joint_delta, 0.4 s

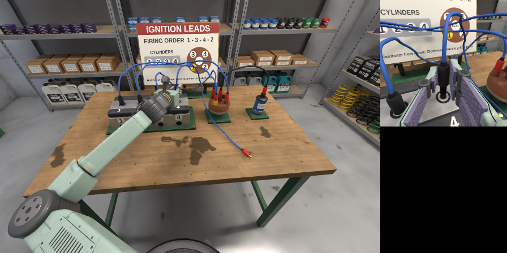R joints -64 76 79 114 145 39 -46, 900 -15 180, 92 -33 -21, -34 -94 1, 19. Torso joints 603. Base. Head -6 42. Camera 240 -9 540, 74 -8 -66, -11 -99 0

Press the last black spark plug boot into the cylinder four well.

R497484513501526490492481 B500500500
